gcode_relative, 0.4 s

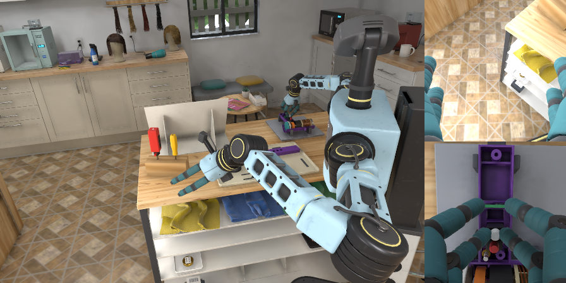R 325 -758 98, 19 -32 -93, -86 -52 1, 19, tips 19 -18 131, 19 17 131, -19 12 133, -19 -12 133. L 463 276 316, 75 -25 -61, -32 -95 0, 112, tips 19 66 131, 19 -66 131, -19 -66 131, -19 66 131. Base. Camera 150 930 793, 32 -83 -46, -94 -33 -6

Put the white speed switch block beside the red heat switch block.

T1 G91 G1 X0.5 Y0.1 Z-6.2 A0.0 B0.0 C0.0 S18.9
